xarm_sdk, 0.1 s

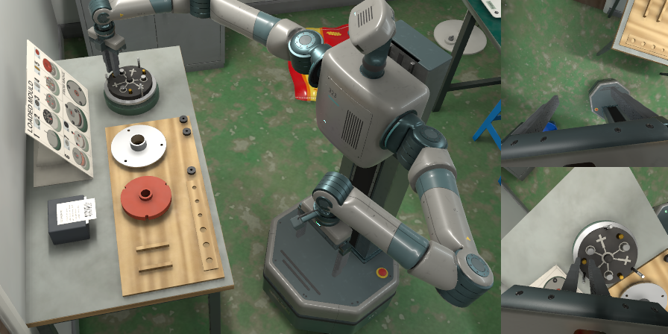R 492 -781 111, 0 1 -100, -31 95 1, 20. L 470 281 294, 0 0 -100, 0 -100 0, 128. Base. Camera 1098 757 1608, -39 -47 -79, -80 60 3
right.set_servo_cartesian([492.1, -781.0, 111.4, 179.7, 0.0, -161.8])
right.set_gripper_position(136)
left.set_servo_cartesian([469.9, 281.5, 293.7, -179.8, 0.1, 0.0])
left.set_gripper_position(850)
base.move(0.0, 0.0, 0.0)

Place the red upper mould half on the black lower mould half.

right.set_servo_cartesian([498.7, -761.7, 154.7, 180.1, -0.1, -160.2])
left.set_servo_cartesian([469.7, 281.8, 293.6, -179.9, 0.1, 0.0])
base.move(-0.1, -0.1, 0.0)
